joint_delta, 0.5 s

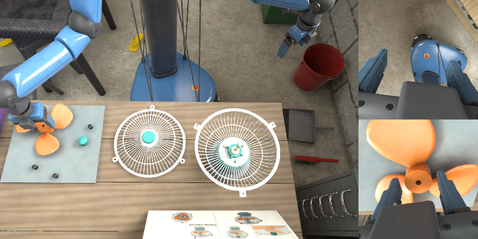R joints 55 17 83 0 -100 -41, 347 -592 54, 0 0 -100, -23 -97 0, 58. L joints 25 0 115 0 -114 -12, 388 360 102, 0 0 -100, 23 -97 0, 94. Torso joints 778. Base. Camera 826 -278 918, -35 15 -92, 36 93 2

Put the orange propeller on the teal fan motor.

R499502488497506500460 B500500500
